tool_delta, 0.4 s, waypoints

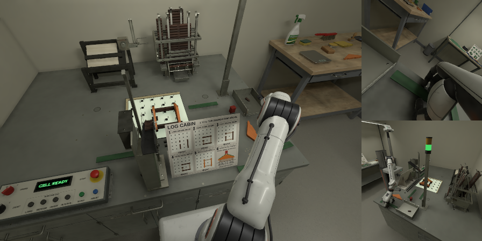R 597 842 717, 0 100 0, 98 1 22, 26, tips 24 34 154, 24 100 156, 9 62 106, -14 57 94, -30 55 85. Base. Head -12 47. Camera 1642, 0 73 68, 100 0 0

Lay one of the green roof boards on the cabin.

R500500501500500500491t500508500i500496500m500500500r500500500l501500499 B500500500 E501500
